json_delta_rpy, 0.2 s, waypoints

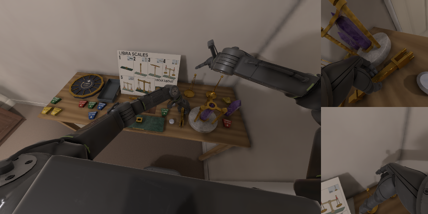R 631 -137 316, 50 50 -71, 70 -71 -1, 61, tips 13 -11 103, 13 89 104, 5 37 63, -8 33 56, -18 33 51. L 523 -83 19, -1 0 -100, 4 100 0, 23, tips 13 -23 104, 17 -58 105, 4 -60 105, -10 -59 102, -23 -61 92. Base. Head 8 56. Camera 126 9 638, 56 8 -83, 15 -99 0

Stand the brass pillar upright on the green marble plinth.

{"right": {"position": {"x": 0.0, "y": -0.1, "z": 0.0}, "rotation": {"roll": -0.1, "pitch": 0.0, "yaw": 0.0}, "grip": 0.75, "thumb": {"thumb_x": -0.2, "thumb_y": 0.3, "thumb_z": 0.1}, "index": {"index_x": 0.2, "index_y": 0.1, "index_z": 0.3}, "middle": {"middle_x": -0.2, "middle_y": -0.2, "middle_z": 0.5}, "ring": {"ring_x": 0.0, "ring_y": 0.1, "ring_z": -0.1}, "little": {"little_x": 0.6, "little_y": -0.3, "little_z": 0.3}}, "left": {"position": {"x": 0.3, "y": -0.4, "z": -3.2}, "rotation": {"roll": -0.4, "pitch": -0.5, "yaw": 0.0}, "grip": 0.31, "thumb": {"thumb_x": 0.0, "thumb_y": 3.0, "thumb_z": 0.0}, "index": {"index_x": 0.0, "index_y": -1.0, "index_z": 0.2}, "middle": {"middle_x": 0.0, "middle_y": 0.2, "middle_z": 0.2}, "ring": {"ring_x": 0.0, "ring_y": -0.4, "ring_z": 0.0}, "little": {"little_x": 0.0, "little_y": -0.3, "little_z": 0.0}}, "base": {"forward": 0.0, "left": 0.1, "turn_left": 0.0}, "head": {"pan": -0.1, "tilt": -0.1}}
